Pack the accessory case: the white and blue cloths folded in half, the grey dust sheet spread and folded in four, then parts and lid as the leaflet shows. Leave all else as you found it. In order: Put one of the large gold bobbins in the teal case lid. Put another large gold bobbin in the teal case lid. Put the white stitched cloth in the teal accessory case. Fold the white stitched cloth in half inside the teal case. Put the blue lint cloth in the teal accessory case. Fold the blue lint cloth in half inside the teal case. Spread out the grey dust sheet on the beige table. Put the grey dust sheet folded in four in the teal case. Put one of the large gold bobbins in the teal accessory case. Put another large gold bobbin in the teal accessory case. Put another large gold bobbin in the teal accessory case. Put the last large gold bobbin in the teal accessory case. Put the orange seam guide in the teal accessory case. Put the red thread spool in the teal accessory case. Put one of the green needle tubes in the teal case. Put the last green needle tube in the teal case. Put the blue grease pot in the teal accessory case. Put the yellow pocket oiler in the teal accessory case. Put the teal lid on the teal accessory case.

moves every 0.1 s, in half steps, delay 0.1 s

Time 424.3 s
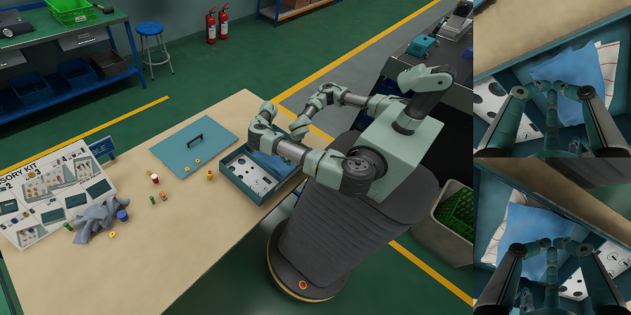C550 R581746450500600500426500432004t500490647i509505647m491505646e625675503 L549748481500600500561500579004t500510647i508495646m491495646e534669415

R499536498 L500536496
R501532497 L502532496
R502524499 L502524499
R502518499 L502518499
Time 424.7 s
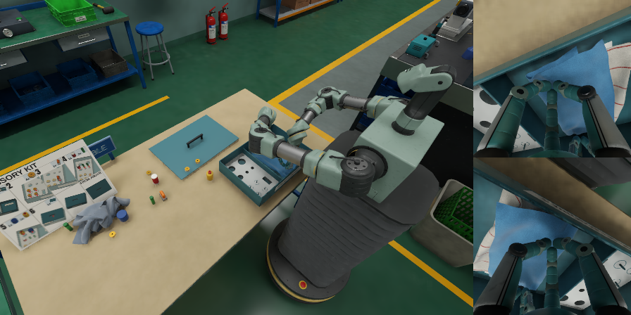C550 R581753450500600500426500432004t500490647i509505647m491505646e626680501 L549755481500600500561500579004t500510647i508495646m491495646e536673415

R502510499 L502510499
hold
R502500499
hold
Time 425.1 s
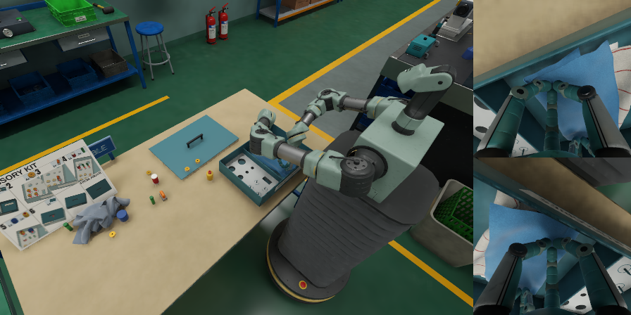C550 R581756450500600500426500432004t500490647i509505647m491505646e626682501 L549758481500600500561500579004t500510647i508495646m491495646e537675415

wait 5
R502498499 L501498497
R502500499
R502506499 L501502497
R501510497 L501506497
R500514496 L501510497
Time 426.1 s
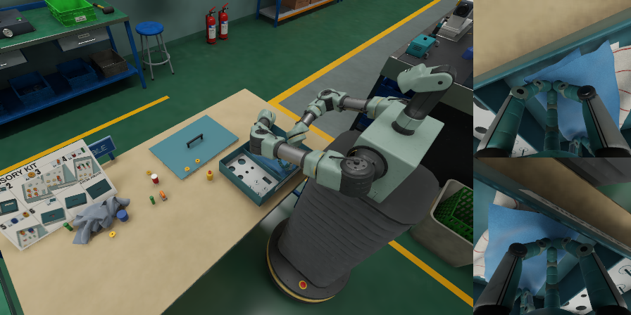C550 R581757450500600500426500432004t500490647i509505647m491505646e626682501 L549758481500600500561500579004t500510647i508495646m491495646e537675415

R498514494 L501510497
R498516494 L501508497
R497514495 L500506496
R497510495 L498504494
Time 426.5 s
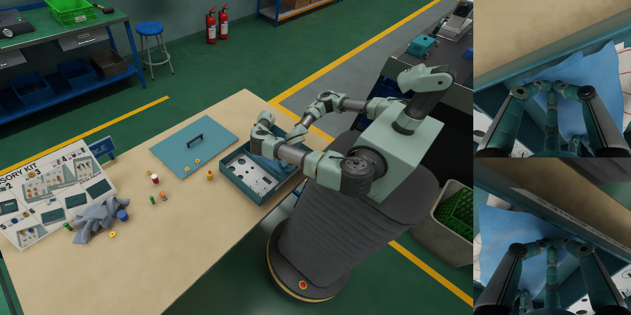C550 R580760449500600500426500432004t500490647i509505647m491505646e626684500 L548760481500600500561500579004t500510647i508495646m491495646e537676415

R496504493 L497502492
R496500493 L495498492
R495498492 L494498490
R496498493 L494496490
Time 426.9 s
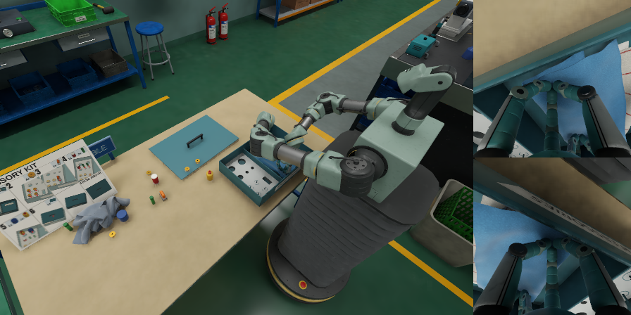C550 R579761449500600500426500432004t500490647i509505647m491505646e626685498 L548761480500600500561500579004t500510647i508495646m491495646e537677414

R495498492 L494498490
hold
hold
hold
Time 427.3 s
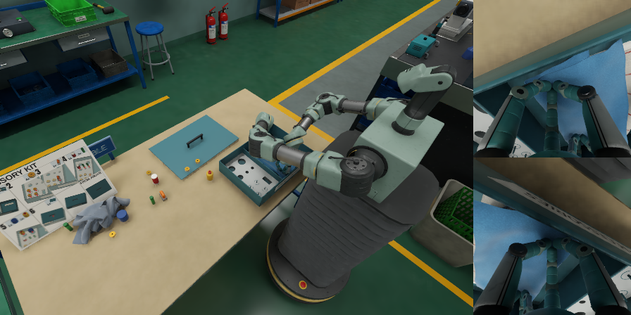C550 R578761448500600500426500432004t500490647i508505647m491505646e625685498 L546761479500600500561500579004t500510647i508495646m491495646e536677413

hold
L501496497
hold
R501498497
hold
R500498496 L500498496
R497500495 L497498492
R496500493 L494498490
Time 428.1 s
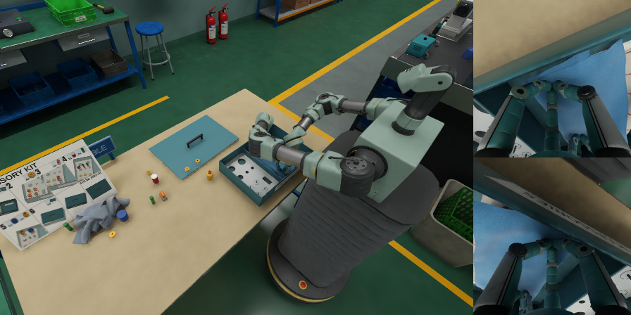C550 R578761447500600500426500432004t500490647i508505647m491505646e624685497 L546761478500600500561500579004t500510647i508495646m491495646e535676413

R495500492 L494498490
R495498492 L494498490
R495498492 L494496490
hold
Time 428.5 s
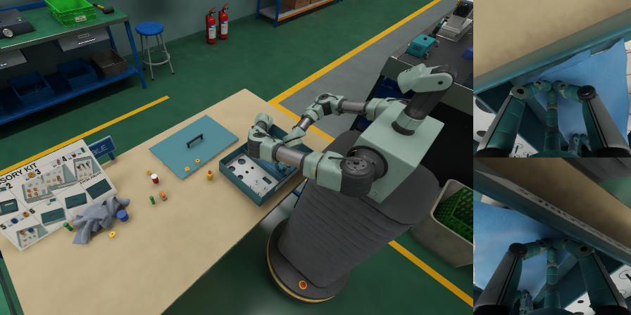C550 R577761446500600500426500432004t500490647i508505647m491505646e623686496 L545761477500600500561500579004t500510647i508495646m491495646e534676412

hold
R501500497 L501498497
hold
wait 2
R502498499 L503496498
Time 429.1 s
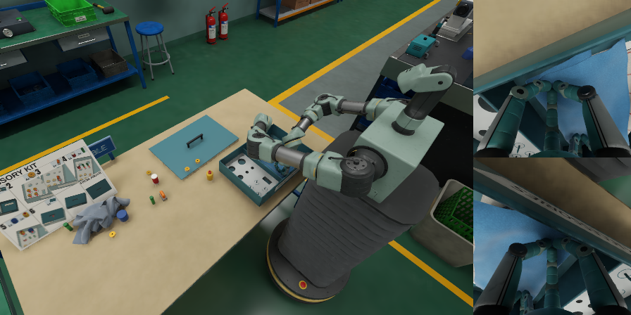C550 R577761446500600500426500432004t500490647i508505647m491505646e623686496 L544761476500600500561500579004t500510647i508495646m491495646e534676411

R502496499 L503494498
R502492499 L503488498
R502486499 L502482499
R502478499 L502474499
R503470501t500496500i504502500m496502501 L506466501t500504500i504498500m496498500
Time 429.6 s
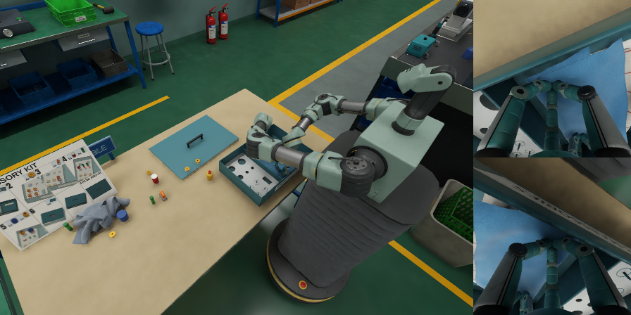C550 R577760446500600500426500432004t500490647i508505647m491505646e623685496 L544760476500600500561500579004t500510647i508495646m491495646e533676411

R506466501t500487500i511506500m489506501 L509458506500502500500t500513500i511494500m489494500
R507462503t500483500i515509500m485509500 L515452512501506502500t500517500i515492500m485492500
R512460507 L522448519500512500500i512493500
R516456514 L531446526500516500500
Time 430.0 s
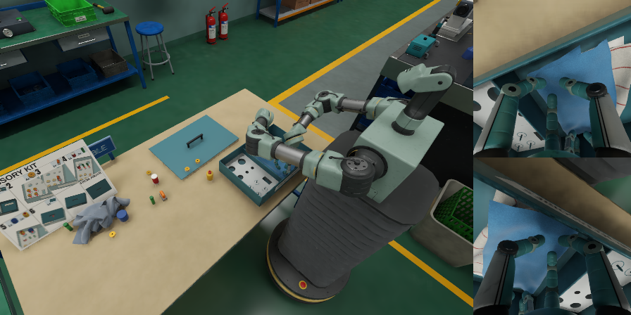C550 R577755446500600500426500432030t500476647i519511646m480511646e622682497 L546753478500600501562500578030t500524647i519489646m480489646e532672412

R523454521 L539446535498520501500
R529452527 L544448539496522500500m499499500
R533454533e526460538 L546458546493524500500
R539458535e532462539 L549468551487528499500
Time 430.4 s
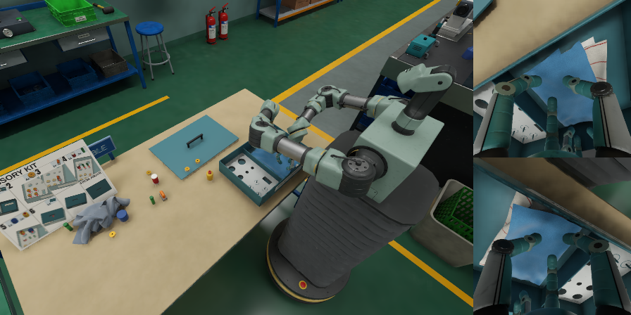C550 R581747450500600500426500432040t500472647i524514647m475514646e625678502 L552745483500600499571501570040t500528647i524486646m476486646e535666417

R542466540e539468539 L552478555485530498500
R543474541 L554484555482532497500
R541482538 L549488551483530499500
R536488534 L545490545486526500500
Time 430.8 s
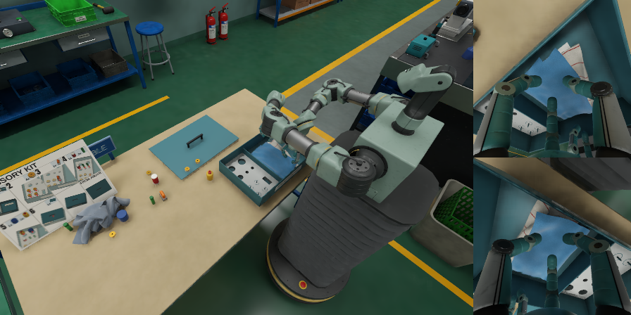C550 R587742456500600500426500432040t500472647i524514647m475514646e631672508 L560742493500599490582506557040t500528647i524486646m476486646e548663429

R533490529 L538490537488522500500
R529490527 L529490524490516499500
R524492523
R516494514
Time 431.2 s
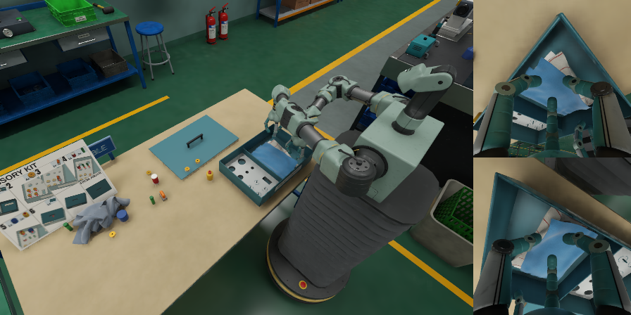C550 R593741462500600500426500432040t500472647i524514647m475514646e638670513 L566741499499598482588509546040t500528647i524486646m476486646e569664440

hold
hold
hold
hold
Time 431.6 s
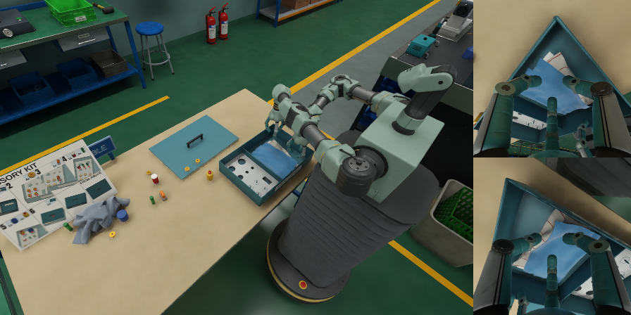C550 R594740463500600500426500432040t500472647i524514647m475514646e641670514 L567740500499598482589509545040t500528647i524486646m476486646e575665442

hold
hold
L502496492
R500500496498502501500
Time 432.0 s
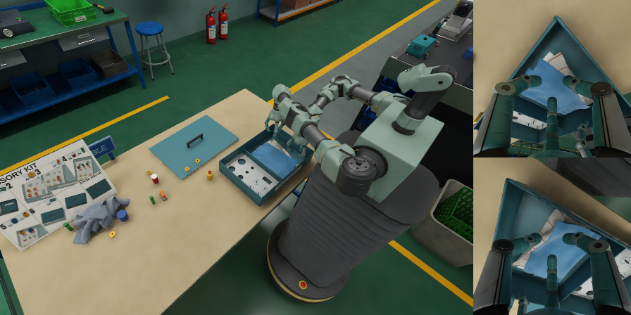C550 R595740463500600500426500432040t500472647i524514647m475514646e641670514 L567740500499598482589510545040t500528647i524486646m476486646e575665442

R500504496493502504500
R501510494487506509500
R501516494480508513500
R503522493472510516500
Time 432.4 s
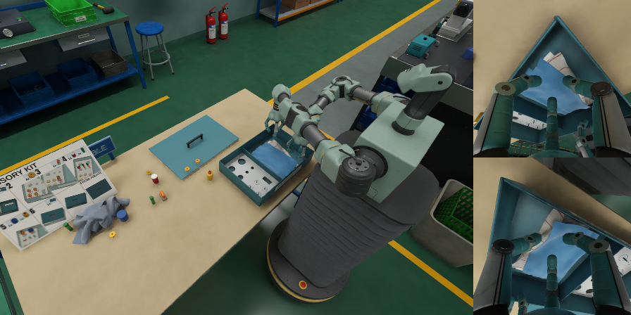C550 R594742463497600495425495434040t500472647i524514647m475514646e643671514 L566741500499598482589509545040t500528647i524486646m476486646e575665442

R503526493469512518500
R503528493467512519500
R502528492473512517500
R500528493480508513500
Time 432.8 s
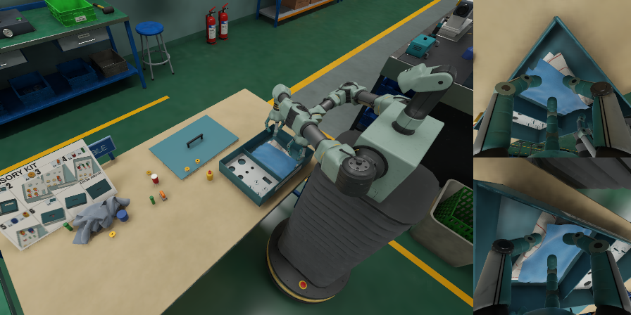C550 R594746462486597478423476441040t500472647i524514647m475514646e656680516 L567741500499598482589510545040t500528647i524486646m476486646e575665442

R498528494487506509500
R498528494
R498526494
R498524494
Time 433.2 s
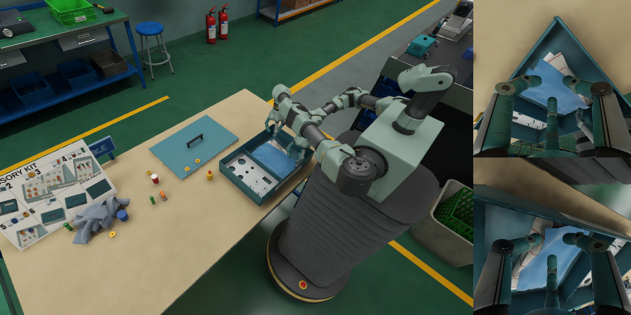C550 R594751461480594472422468446040t500472647i524514647m475514646e664686514 L567741500499598482589510545040t500528647i524486646m476486646e575665442

R498520494
R500516496
R501510497
hold
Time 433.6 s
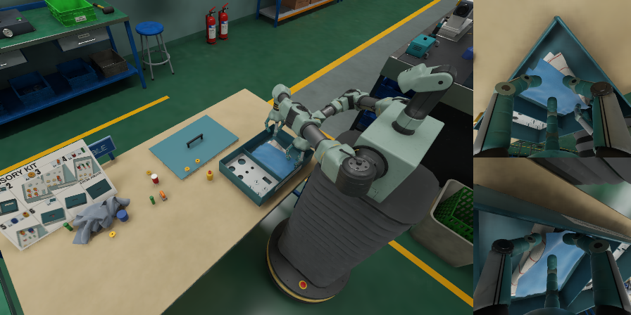C550 R594755460480594471422467446040t500472647i524514647m475514646e664688513 L566741500499598482589510545040t500528647i524486646m476486646e575665442

R501500497
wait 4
R500496496
Re494494502
hold
R498498497
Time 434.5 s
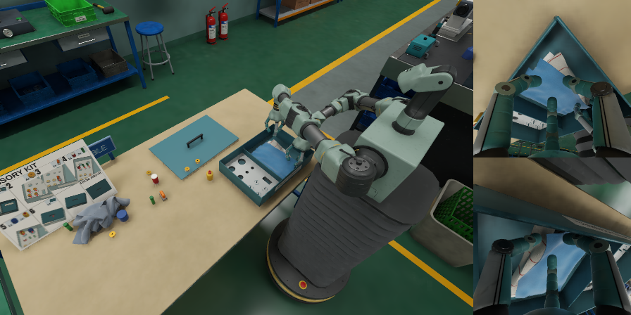C550 R594755460480594471422467446040t500472647i524514647m475514646e664689513 L567741500499598482589510545040t500528647i524486646m476486646e575665442

hold
hold
hold
Rt500505500i496497500m504498500
R502496496
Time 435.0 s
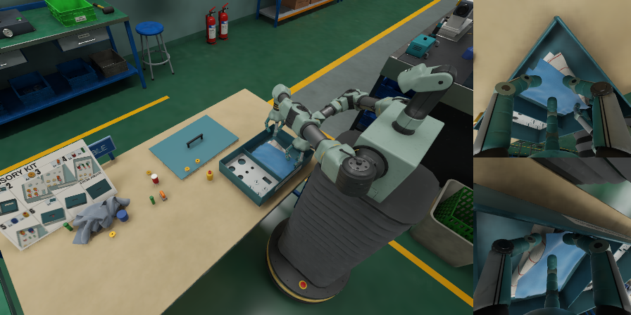C550 R593755460480594471422467446040t500472647i524514647m475514646e664688513 L567741500499598482589510545040t500528647i524486646m476486646e575665442

Rt500505500i496497500m504498500
Rt500505500i496498500m504498500
Rt500505500i496498500m504498500
Rt500505500i496498500m504498500
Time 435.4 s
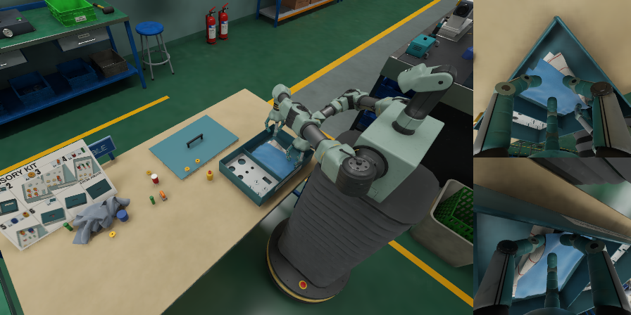C550 R594755460480594471422467446029t500478647i519511647m480512646e664688513 L567741500499598482589510545040t500528647i524486646m476486646e575665442

Rt500505500i496497500m504497500
Rt500505500i496497500m504497500
Rt500505500i495497500m504497500
Rt500505500i495498500m504498500
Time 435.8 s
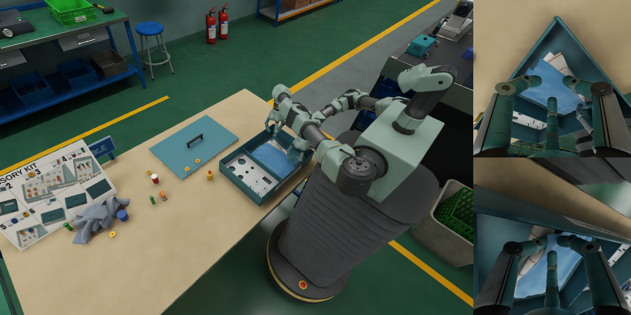C550 R594755460480594471422467446017t500485647i515508647m484509647e664688513 L567741500499598482589510545040t500528647i524486646m476486646e575665442

Rt500505500i495498500m504498500
Rt500505500i495497500m504498500
Rt500505500i495497500m504497500
Rt500506500i495497500m505497500
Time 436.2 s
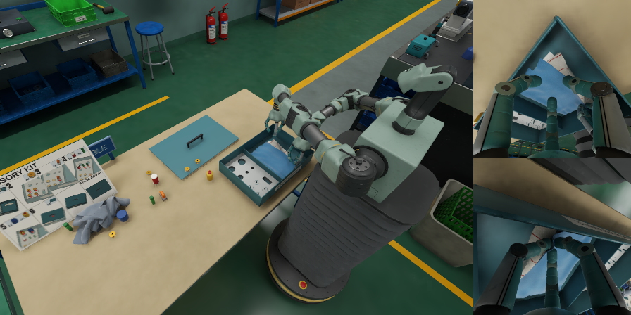C550 R594755460480594471422467446006t500491647i510506647m489507647e664688513 L567741500499598482589510545040t500528647i524486646m476486646e575665442

Rt500507499i493496499m505497500
Rt500504498i496497498m506496499
Rm507495498
Rm508495498
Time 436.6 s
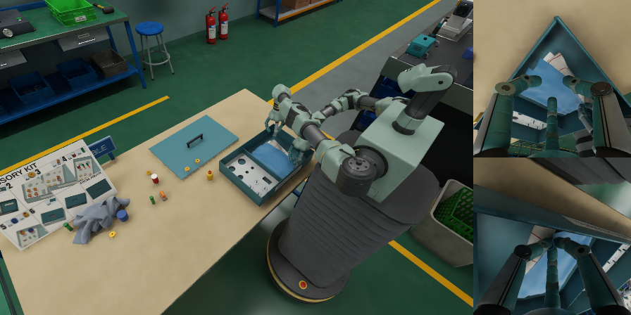C550 R594755460480594471422467446004t500492649i509506649m491506649e664688513 L567741500499598482589510545040t500528647i524486646m476486646e575665442

Rt500509497i491494496m507496496
Rt500513494i486491492m512493491
Rt500517491i482489488m517490487
Rt500517491i481488488
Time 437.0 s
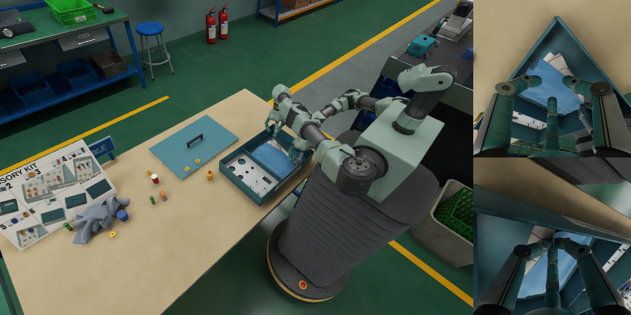C550 R594755460480594471422467446001t500492649i508506649m494505648e664688513 L567741500499598482589510545040t500528647i524486646m476486646e575665442

Rm515489490
hold
hold
hold
R502496496
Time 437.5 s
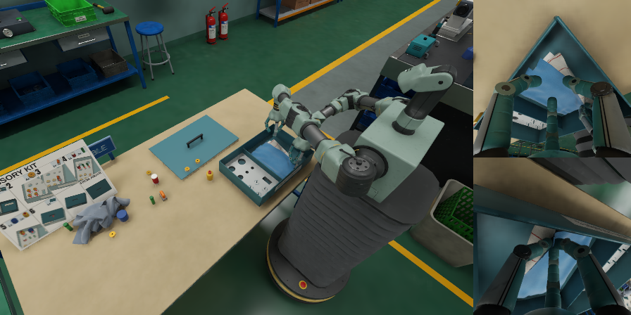C550 R594755460480594471422467446000t500492649i507506649m496506647e664688513 L567741500499598482589510545040t500528647i524486646m476486646e575665442

hold
hold
hold
R501496494
hold
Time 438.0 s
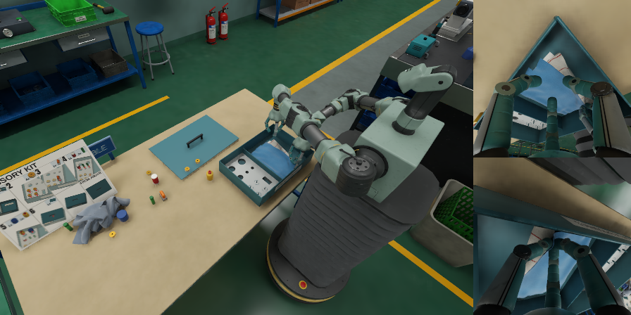C550 R594755460480594471422467446000t500492649i507506649m496506647e664688513 L567741500499598482589510545040t500528647i524486646m476486646e575665442

hold
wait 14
R501496497
R500492496
R497486495
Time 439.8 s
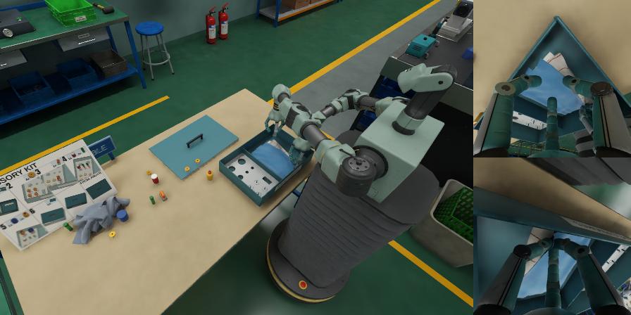C550 R594755460480594471422467446000t500492649i507506649m496505647e664688513 L567741500499598482589510545040t500528647i524486646m476486646e575665442

R495480492
R492474491
R491470489
R490468488
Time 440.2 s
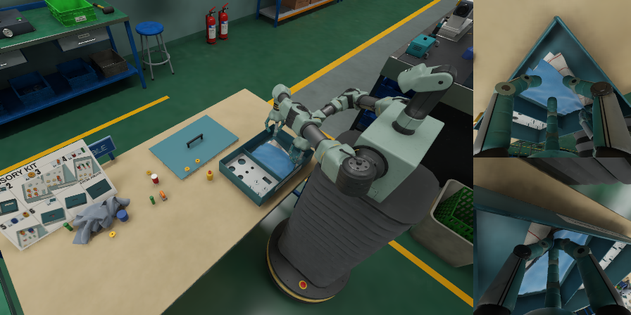C550 R593752459480594472422467447000t500492649i507506649m496505647e663687513 L567741500499598482589510545040t500528647i524486646m476486646e575665442

R490468488
R490470488
R492474491
R495478492
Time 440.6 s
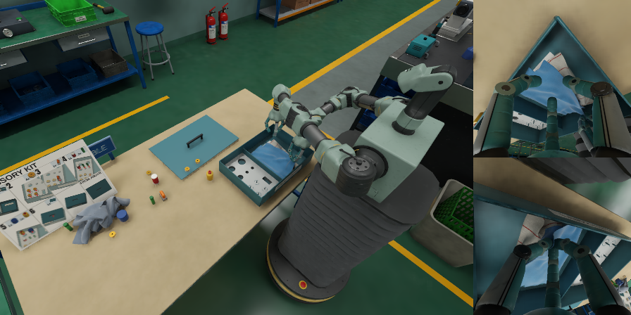C550 R591747457480594472422467446000t500492649i507506649m496505646e660685514 L566741500499598482589510545040t500528647i524486646m476486646e575665442

R496484493
hold
hold
hold
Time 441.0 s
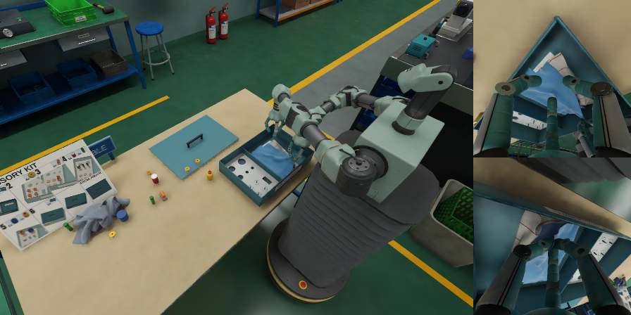C550 R590745457480594472422467446000t500492649i507506649m496505646e659684514 L567741500499598482589510545040t500528647i524486646m476486646e575665442

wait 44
R500496496501500502500 L501496490
R498492494504498502500 L500496488502500499500
R496488490508496505500 L498496485
R492482488512494504500 L495494482502498496500
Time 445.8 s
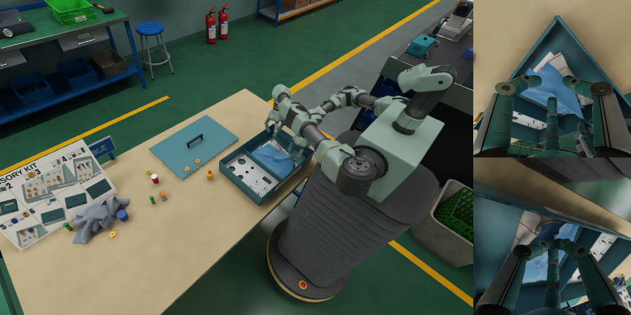C550 R590745457480594472423467446000t500492649i506506648m496505646e658684514 L566741499499598482589509545040t500528647i524486646m476486646e574665441

R489478483516492506500 L494494480501496494500e469506489
R488474481519492507500 L493496481501494494500
R488472481520490506500 L493498478500494493500
R487472480519492507500 L492498479
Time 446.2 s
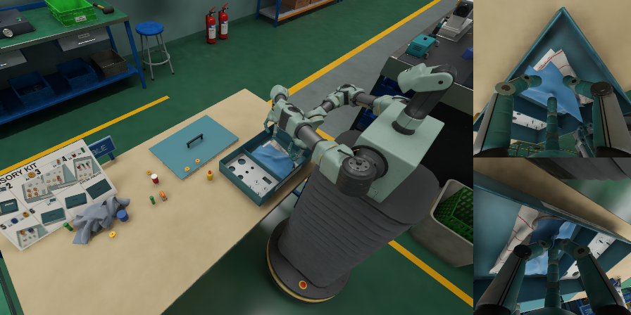C550 R588741455477595480426470440000t500492649i506506648m496505646e654682514 L565740498502598483588507547040t500528647i524486646m476486646e567664439

R487472480516492506500 L492496479501496494500
R486474478512494504500e458478494 L492496479501496494500
R486476478e460476493 L492494479501494494500
R484476479504498500500e464482492 L492496479498494494500
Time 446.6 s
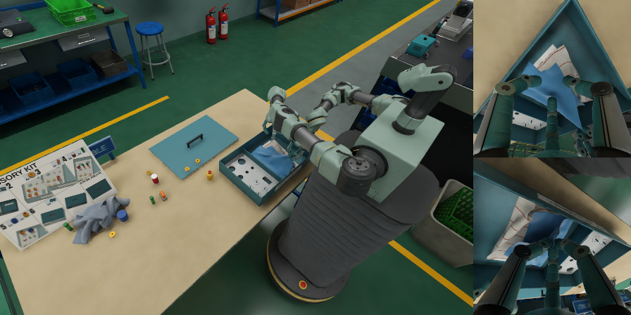C550 R586737452475596487430473434000t500492649i507507649m496504646e646678513 L564740495505598483587504549040t500528647i524486646m476486646e561664436

R484476479e469486492 L491496482498494494500
R484476479 L491496482500496493500
R485478481 L494496483501496494500
R486482483 L494496483
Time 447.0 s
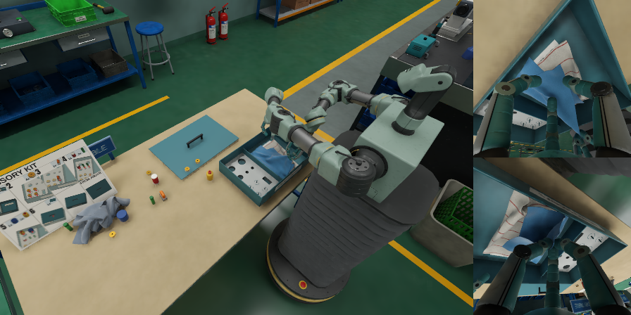C550 R583734449476596488430474433000t500492649i507507649m496504646e640675512 L562740493509598483585501552040t500528647i524486646m476486646e557665434

R489484486 L496496486501496497500
L498496489
R497494492 L497496492
R500496496
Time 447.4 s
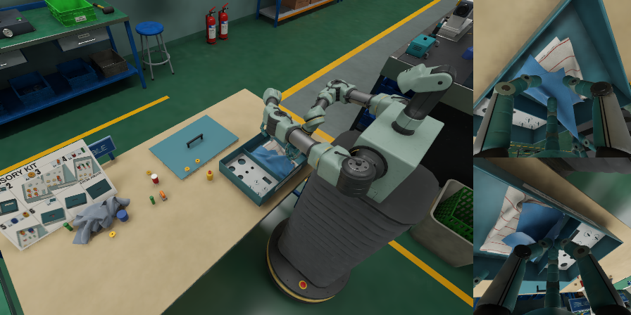C550 R581732447476596488430474433000t500492649i507507649m496504646e637674510 L561740491511598483584499554040t500528647i524486646m476486646e554665432

L501498494
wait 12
L501496494t500505500i505497500m496497500
R501496497 L500494493500498500500
R500492500500498500500 L494488490500494500500
